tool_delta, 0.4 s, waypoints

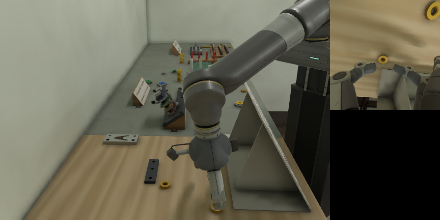R 115 508 661, 13 99 2, -1 -1 100, 41, tips 0 -34 158, 30 125 157, 0 31 160, -30 125 157. Base. Camera 552, -1 38 92, 100 3 0

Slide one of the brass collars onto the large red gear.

R504495521501501500499t500500500i500500500m500500500r500500500 B500500500
